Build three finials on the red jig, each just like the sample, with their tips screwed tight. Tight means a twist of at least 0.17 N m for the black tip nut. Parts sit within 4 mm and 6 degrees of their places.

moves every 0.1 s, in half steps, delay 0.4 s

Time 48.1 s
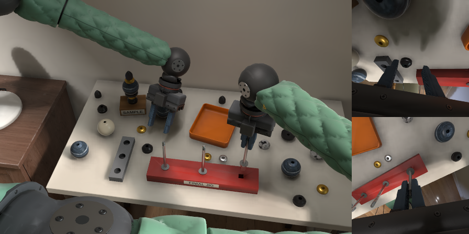C545 R545689411500600500590500457007e603626298 L484714450473587458584500446048e387604465

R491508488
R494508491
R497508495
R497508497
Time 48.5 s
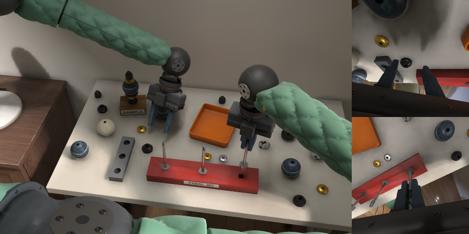C545 R545690410500600500591500458007e603626298 L484714451473587458584500446048e387604465

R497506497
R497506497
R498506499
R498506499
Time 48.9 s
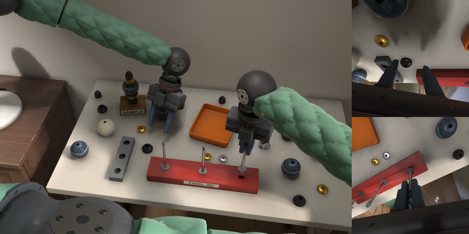C545 R544692408500600500591500458007e602626297 L484714451473587458584500446048e387604465

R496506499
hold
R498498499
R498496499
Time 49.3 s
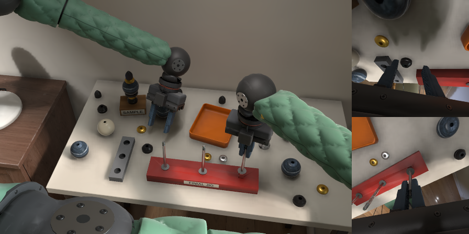C545 R544694408500600500591500458007e602627297 L484714451473587458584500446048e387604465

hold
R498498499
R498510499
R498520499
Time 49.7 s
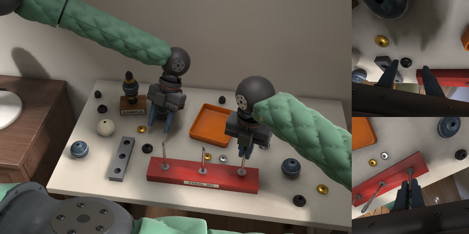C545 R544696408500600500591500458007e602627297 L484714451473587458584500446048e387604465

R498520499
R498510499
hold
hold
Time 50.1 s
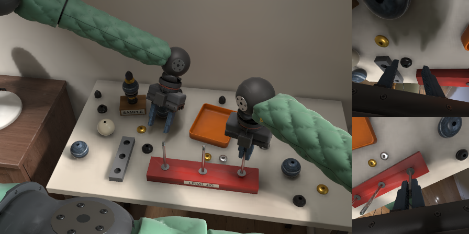C545 R544698408500600500591500458007e602627297 L484714451473587458584500446048e387604465

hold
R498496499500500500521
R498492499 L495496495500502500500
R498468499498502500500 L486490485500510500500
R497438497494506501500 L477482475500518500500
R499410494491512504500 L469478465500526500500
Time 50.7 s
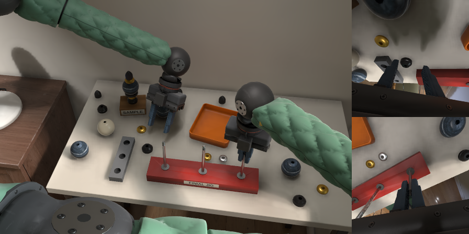C545 R544700408500600500591500458007e602628297 L484714451473587458584500446048e387604465

R502396491487514507500 L463482460500530500500
R519412485482520511500 L466492461500534500500e513490495
R538446478479524514500e502484491 L472502470500534500500
R557498471479526514500 L483512480498528500500
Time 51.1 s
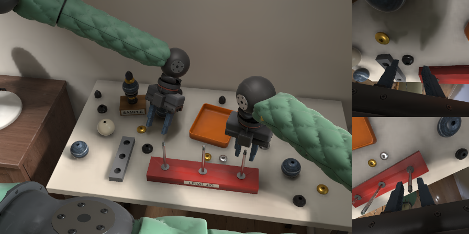C545 R544696408499600499590500457028e602627297 L482713449471587460581500442048e386602465

R568540467479524514521 L489518488499520502500
R568568467481522515500 L493514496500512502500
R566576467485522514500
R564580468487520514500
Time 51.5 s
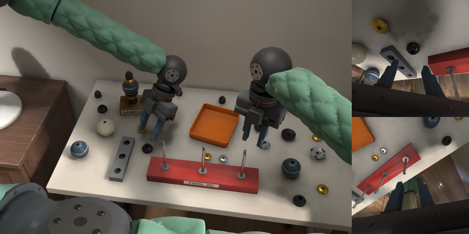C545 R548678405491599488583501444028e603623296 L475711441462587468564500423048e387598465

R562578468486520512500
R563578470487520514500
R561576472487518514500
R552564477490516511500
